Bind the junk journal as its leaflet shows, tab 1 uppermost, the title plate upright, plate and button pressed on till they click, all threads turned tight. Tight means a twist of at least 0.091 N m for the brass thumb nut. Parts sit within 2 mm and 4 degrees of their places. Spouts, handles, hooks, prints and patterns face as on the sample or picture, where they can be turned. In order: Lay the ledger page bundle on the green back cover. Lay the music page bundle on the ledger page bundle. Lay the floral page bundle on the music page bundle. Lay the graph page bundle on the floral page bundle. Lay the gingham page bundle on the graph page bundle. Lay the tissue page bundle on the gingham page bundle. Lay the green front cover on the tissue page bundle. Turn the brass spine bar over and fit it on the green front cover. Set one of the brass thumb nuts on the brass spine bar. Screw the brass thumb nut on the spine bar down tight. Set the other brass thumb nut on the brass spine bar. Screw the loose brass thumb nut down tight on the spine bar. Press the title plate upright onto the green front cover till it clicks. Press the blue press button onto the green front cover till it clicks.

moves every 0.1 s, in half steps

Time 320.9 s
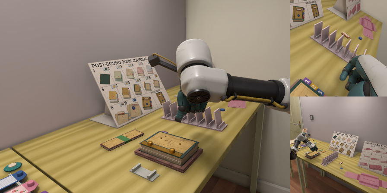C515 R525555391478596516549496587019t517523607i517571607m507544574r490540566l479539560e601528352

R542492576516504520500
R542492576514504522500
R539494572514502522500
R536496563513502517500
R525498544509502511500
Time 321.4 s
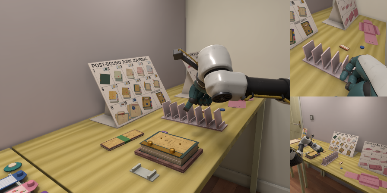C515 R534554411462588528552495585019t517523607i517571607m507544574r490540566l479539560e617529369

R512496519504502506500
R503496503
hold
hold
hold
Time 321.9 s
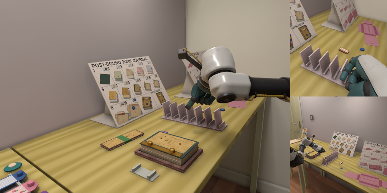C515 R535554413460587530552494585019t517523607i517571607m507544574r490540566l479539560e620528372

B506501494
B516503484
B527505473
B535506466
B541506461
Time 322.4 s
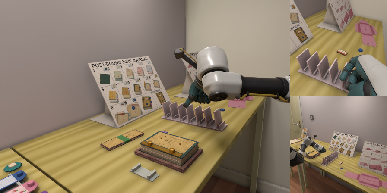C515 R534553418462587533559494581019t517523607i517571607m507544574r490540566l479539560e614528370

B542507460
B539507461
B533505467
B525503475
B514502486
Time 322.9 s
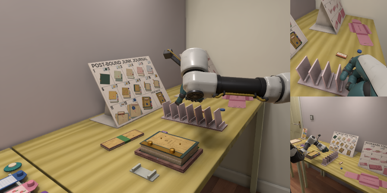C515 R531554426467587538568494573019t517523607i517571607m507544574r490540566l479539560e606528369

hold
hold
hold
hold
hold
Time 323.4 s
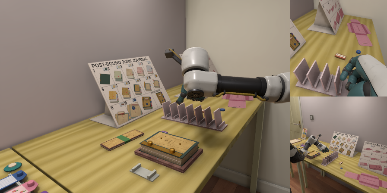C515 R532554427468587538569494572019t517523607i517571607m507544574r490540566l479539560e605528368

hold
hold
hold
hold
R515496518495500496500
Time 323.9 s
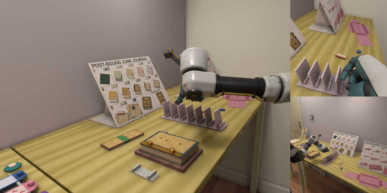C515 R532554427468587538569494572019t517523607i517571607m507544574r490540566l479539560e605528368

R529496539490502492500
R542498563487502489500
R549502574483502488500
R556504578484504486500
R554506576484504486500
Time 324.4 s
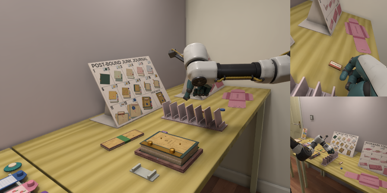C515 R542555442476593528570496571019t517523607i517571607m507544574r490540566l479539560e612518386

R554510578484504486500
R552516577481502487500
R551526574481504487500
R549534572484504486500
R542546563484504486500
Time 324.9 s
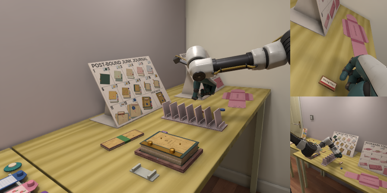C515 R557563463490599512572499569019t517523607i517571607m507544574r490540566l479539560e614506398

R533552552484502486500
R521546531484502486500
R508530513486502487500
R501516503491502490500
R501508498
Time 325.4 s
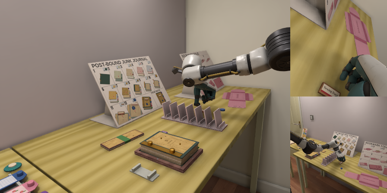C515 R561572469499600500574500568019t517523607i517571607m507544574r490540566l479539560e600508395

R501502496501500498500
hold
hold
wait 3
R501494496
hold
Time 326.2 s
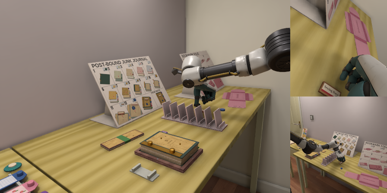C515 R561572469500600500574500568019t517523607i517571607m507544574r490540566l479539560e599509394

R501494496
hold
hold
R499506496
R499518496
R500526494
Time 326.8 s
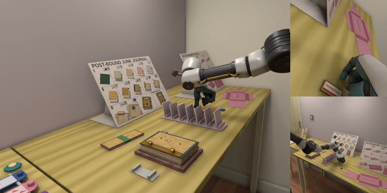C515 R561575469500600500574500567019t517523607i517571607m507544574r490540566l479539560e598510393

R499522496500498500500
R499516496
R501510498
hold
hold
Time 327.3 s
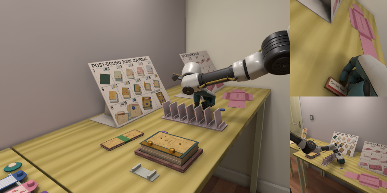C515 R561579469500600500573500568019t517523607i517571607m507544574r490540566l479539560e595511392

R501496496
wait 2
Rt501505499i500495500
hold
Rt501504500i501495500
Rt500502500i500495500
Ri500495500
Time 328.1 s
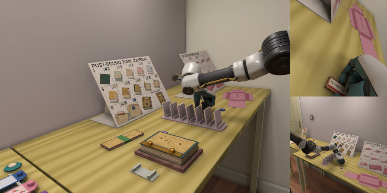C515 R561579469500600500573500568011t517528606i518564608m507544574r490540566l479539560e595511392

Rt500502500i500495500
Ri500498500
Rt500502499i500498499l500500499
Rt501503498i501497498m500500498r500501498l500500498
Rt500504499i501495498m500500497r500500497l500500497
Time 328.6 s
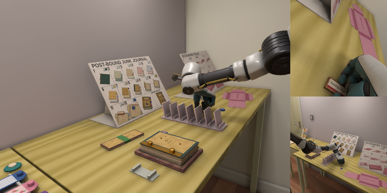C515 R561579469500600500573500568009t518529606i518562608m507544573r490540565l479539559e595511392

Rt500504499i501494498m500500497r500500497
Rt500505498i501493497m500500497r500500497l501501498
Rm500500497r500500497l501501498
hold
Rt500506497i501491496m500500497r500501497l500500498
hold
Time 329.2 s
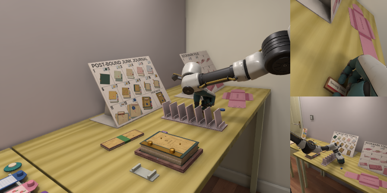C515 R561579469500600500573500568009t518529607i518562608m507544568r490540560l479540555e595511392

R501488498t500508496m500500497r500501498l500500498
R499478496502498501500
R498464495511488506500i502490495m500501498r500501498l500501498
R499454491518478510500
R494444485521470512500
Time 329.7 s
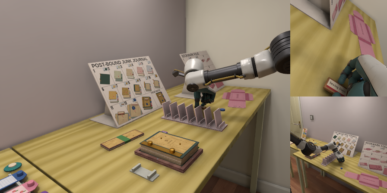C515 R560575468498600505570498572009t518529607i518562608m507544564r490542557l478540552e606510394

R486436480522468510500m500501499r499501499l500501499
R475438474525468508500
R468442470525468508500
R462450464525470507500
R456456462525470507500
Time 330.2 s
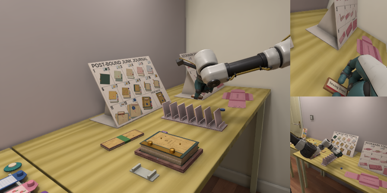C515 R555560464486596523548486587009t518529607i518562608m507546563r490543556l478542551e624504399

R451466458528470505500
R449474457528472503500
R450484455525474502500
R453492458523478501500
R469496473515486501500
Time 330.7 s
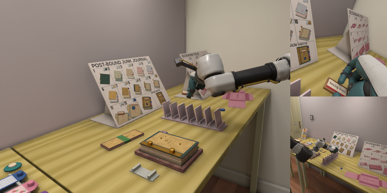C515 R542553454475589539527467591009t518529607i518562608m507546563r490543556l478542551e625513390

R487498489
hold
hold
hold
hold
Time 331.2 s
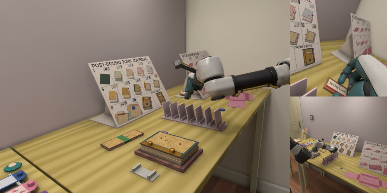C515 R539553452474587542523463590009t518529607i518562608m507546563r490543556l478542551e624515388

hold
B493502500
B479504500
B464507500
R515490494501500503500 B453510500
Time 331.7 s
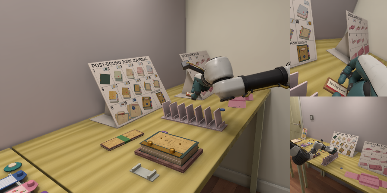C515 R546554450474587542523463590009t518529607i518562608m507546563r490543556l478542551e632515386

B447512500
B447511500
B453510500
B462508500
B477505500
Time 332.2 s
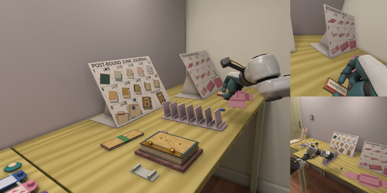C515 R575553440473586543524463590009t518529607i518562608m507546563r490543556l478542551e657515377

hold
hold
R492500499
hold
hold
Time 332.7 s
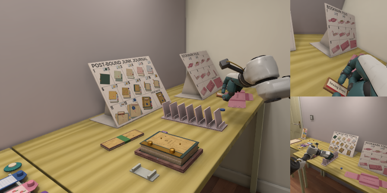C515 R574554440474587542523463590009t518529607i518562608m507546563r490543556l478542551e659515376

hold
hold
hold
hold
R478498484498492493500
